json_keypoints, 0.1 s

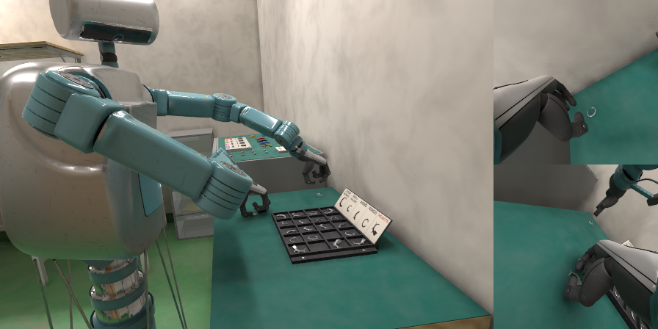R 418 89 -5, 0 1 -100, 94 34 0, 8, tips 18 31 106, 18 63 107, 6 43 74. L 660 216 36, 0 0 -100, -96 -29 0, 8, tips 18 -30 106, 18 -64 108, 7 -43 74. Base. Camera 338 -770 372, 7 97 -23, 99 -9 -8
{"right": {"points": [417.9, 88.5, 115.4, 405.2, 84.7, -4.6, 431.3, 94.0, -4.5], "thumb": [17.6, 30.6, 106.4], "index": [17.7, 63.3, 107.3], "middle": [6.0, 43.3, 73.9]}, "left": {"points": [659.3, 215.8, 156.2, 646.2, 211.7, 36.2, 673.4, 220.0, 36.3], "thumb": [18.0, -30.2, 106.4], "index": [17.5, -64.1, 108.1], "middle": [6.7, -43.2, 74.2]}, "base": [0.0, 0.0, 0.000]}

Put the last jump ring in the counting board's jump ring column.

{"right": {"points": [417.8, 88.2, 113.8, 407.1, 84.9, -6.2, 428.6, 92.6, -6.1], "thumb": [17.6, 35.6, 106.4], "index": [17.7, 59.3, 107.3], "middle": [6.2, 43.3, 74.2]}, "left": {"points": [659.5, 214.4, 154.2, 646.4, 210.3, 34.2, 673.6, 218.6, 34.3], "thumb": [18.1, -29.4, 106.8], "index": [17.4, -64.0, 108.0], "middle": [6.6, -43.3, 74.4]}, "base": [0.0, 0.2, 0.000]}
